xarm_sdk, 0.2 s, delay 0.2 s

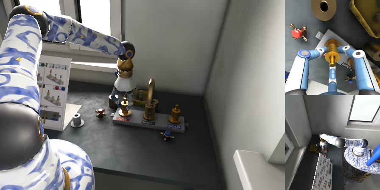R 560 36 68, 0 -1 -100, 38 -93 0, 31, tips 0 -24 146, 20 12 146, -20 12 146. Base. Camera -78 -299 564, 79 32 -52, 40 -91 6
arm.set_servo_cartesian([559.5, 35.7, 68.0, 179.7, 0.3, 22.1])
arm.set_gripper_position(184)
arm.move_thumb(0.0, -23.6, 145.7)
arm.move_index(19.9, 11.8, 146.2)
arm.move_middle(-20.0, 12.1, 146.3)
base.move(0.0, 0.0, 0.0)

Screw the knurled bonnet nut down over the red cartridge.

arm.set_servo_cartesian([559.2, 35.7, 68.3, 179.6, 0.0, -27.9])
arm.set_gripper_position(97)
arm.move_thumb(0.0, -16.1, 142.9)
arm.move_index(8.5, 5.0, 141.0)
arm.move_middle(-8.1, 5.0, 140.3)
base.move(-0.1, 0.1, 0.0)
